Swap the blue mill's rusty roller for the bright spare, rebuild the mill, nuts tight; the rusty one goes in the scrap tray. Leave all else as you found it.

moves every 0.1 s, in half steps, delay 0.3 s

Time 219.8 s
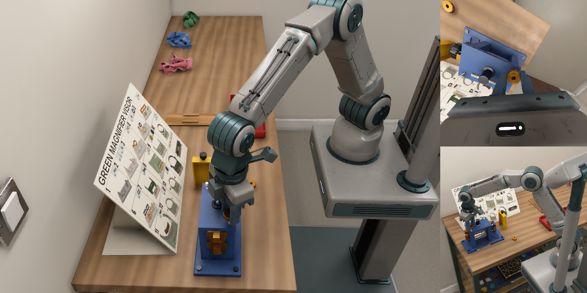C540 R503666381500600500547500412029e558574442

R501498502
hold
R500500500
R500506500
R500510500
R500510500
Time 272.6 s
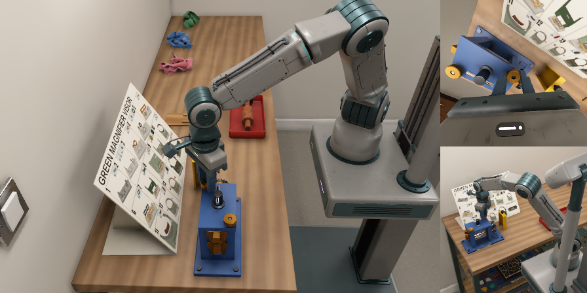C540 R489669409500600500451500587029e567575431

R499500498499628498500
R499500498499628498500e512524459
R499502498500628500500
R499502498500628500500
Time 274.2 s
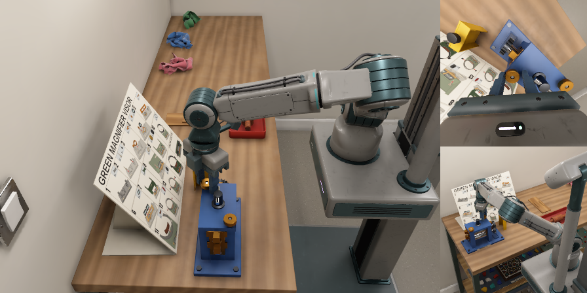C540 R489669409500600500569500427037e575593404

R499498503500412500500
R500498500500390500500
R500500500500378500500e490468537
R500500500500374500500
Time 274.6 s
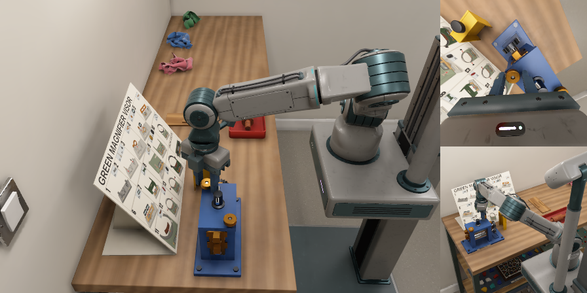C540 R489669409500600500584500446037e575592406

R500500500498374501500
R498498501498374501500e490472540
R499498503500376500500
R500500500500374500500
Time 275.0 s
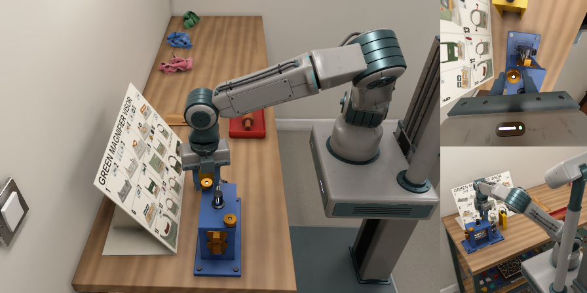C540 R489669409501600500596499527037e573585413

R500500500500374500500
R499498503498374501500e488480536
R501498502498376501500
R500500500500376500500
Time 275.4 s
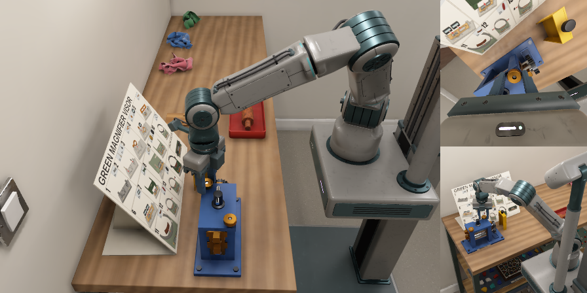C540 R489669409501600500552499585037e570580421

R501500502500374500500
R500500500500374500500e488490529
R500500500498374501500
R500500500500376500500
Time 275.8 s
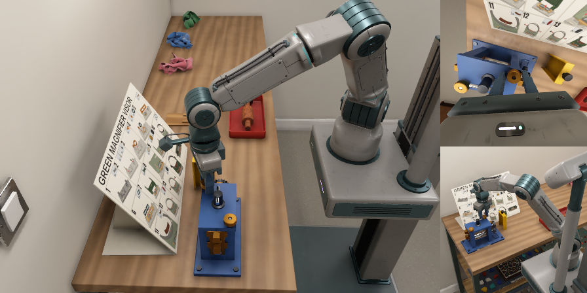C540 R489669409501600500459500591037e567576428

R499498503500376500500
R500498500500374500500e490494525
R500500500498374501500
R500500500498374501500
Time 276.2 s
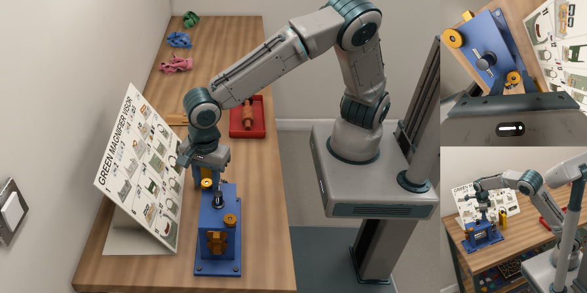C540 R489669409501600500404501528037e565574435

R501500502500374500500
R500500500500378500500e491496520
R500500500500396500500
R500500500498422501463
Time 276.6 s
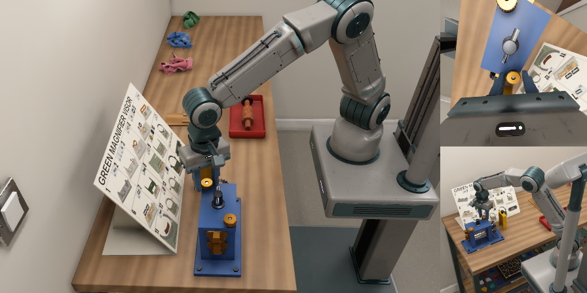C540 R489669409501600500417500445037e562573440

R500498500498456501500
R500500500500482500500
hold
hold
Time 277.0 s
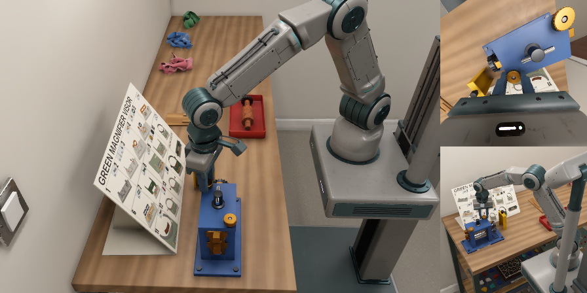C540 R489669409501600500468500405028e560572444

hold
R500500500500528500500
R500500500500558500500
R500500500500590500500
R500500500500612500500e514504474
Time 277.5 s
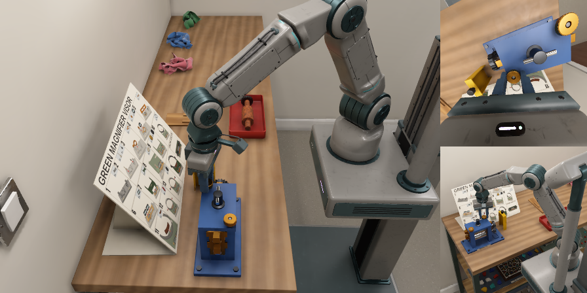C540 R489669409501600500471500404028e560572444

R500500500500624500500
R500500500500626500500
R500500500500626500500
R500500500500628500500e514506470
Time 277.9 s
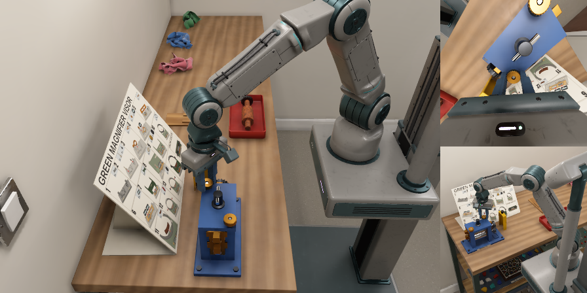C540 R489669409501600500433500426028e562573442

R500500500500628500500
R500500500500626500500
R500500500499626498500
R500500500499626498500e513514465
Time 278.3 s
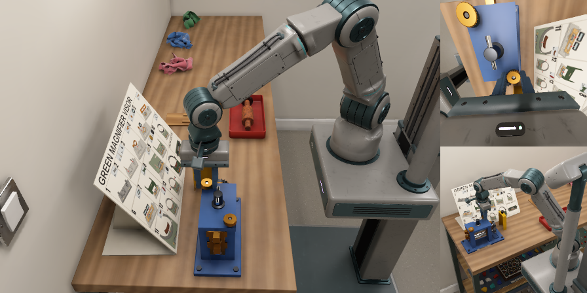C540 R489669409500600500400500503028e564574436

R500500500499628498500
R502500499499628498500
R502500499499628498500
R501500497499626498500e513520461
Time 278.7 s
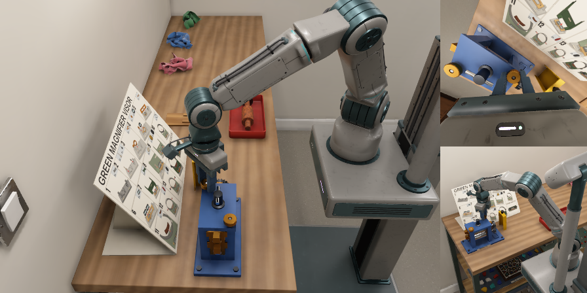C540 R489669409500600500447500585028e567575430

R501500497499626498500
R501500497499626498500
R501500497499626498500e512526459
R501500497499626498500
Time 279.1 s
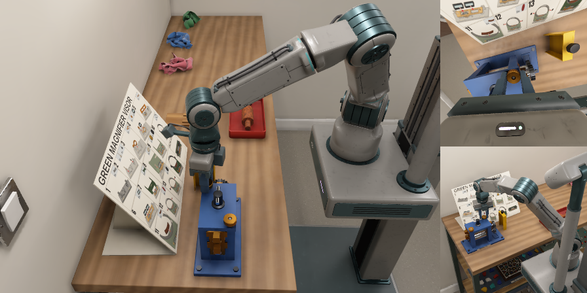C540 R489669409500600500531500595028e570579423

R501500497502628499500
R501500497502628499500
R501500497499626498500e508536457
R501500497499622498500
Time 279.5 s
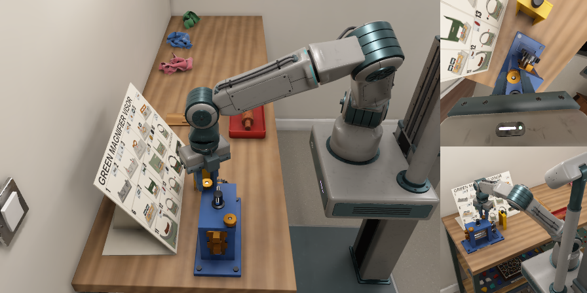C540 R489669409500600500588500547028e572584415

R501500497499604498500
R501500497499580498510
R501500497499546498509
hold
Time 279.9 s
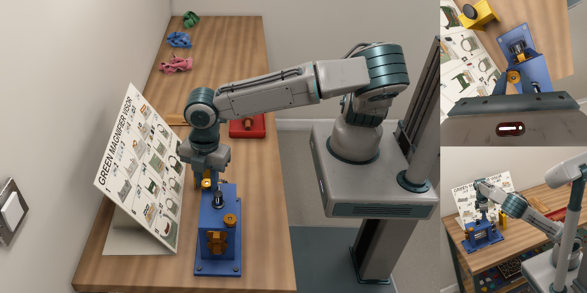C540 R489669409500600500588500453028e574590407

hold
R499502503500496500500
R501500502500474500500
R501500502500446500500e499488513
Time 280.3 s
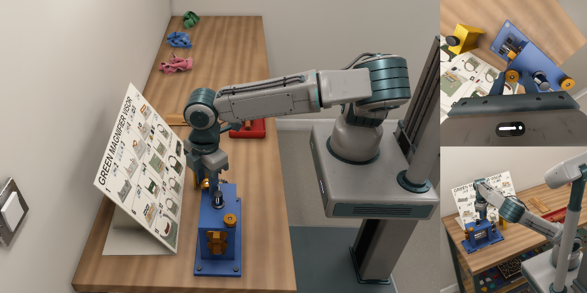C540 R489669409500600500565500424037e575593404

R499500503500412500500
R500500500500390500500
R500498500500378500500
R498498501498374501500e492466539
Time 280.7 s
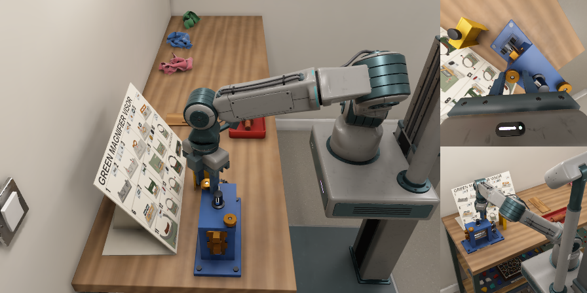C540 R489670409500600500573500432037e575592405

R498500501498374501500
R500500500500374500500
R501498502500374500500
R500498500498374501500e489476538
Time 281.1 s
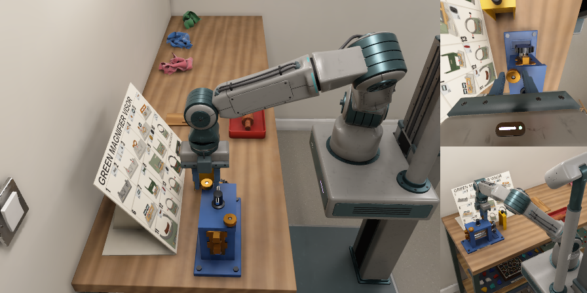C540 R489670409501600500599499511037e573586413

R500500500498376501500
R500500500500376500500
R501498502500374500500
R499498503500374500500e488486534
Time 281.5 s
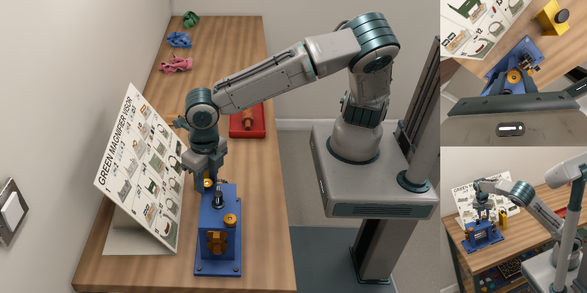C540 R489669409501600500556500583037e570580421

R501500502498374501500
R500500500498374501500
R500500500500374500500
R498500501501376502500e489492524
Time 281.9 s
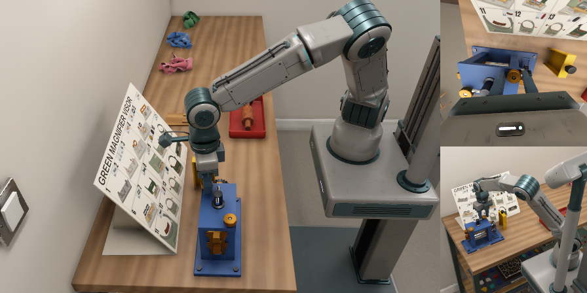C540 R489669409501600500473500596037e568576428

R500500500500376500500
R500500500500374500500
R499498503500374500500
R500500500498374501500
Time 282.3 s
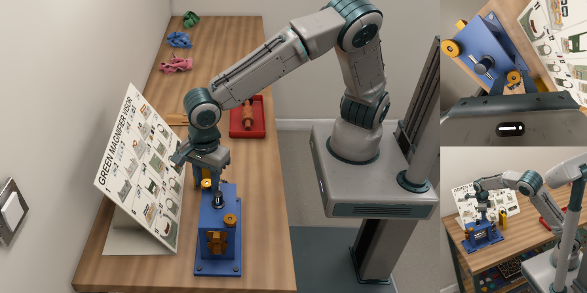C540 R489670409500600500409500542037e565574434

R502500499498376501500e491496523
R500500500500378500500
R500500500500396500500
R498500501500420500463
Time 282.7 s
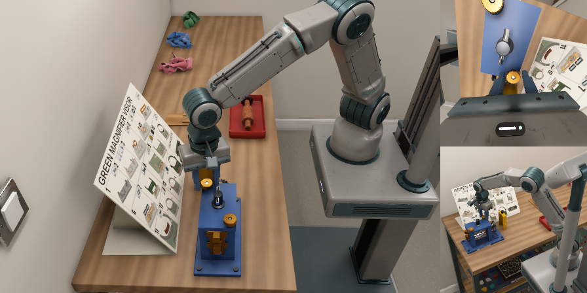C540 R489669409501600500405501468037e562573440

R501500502500456500500
R500498500500482500500
hold
hold
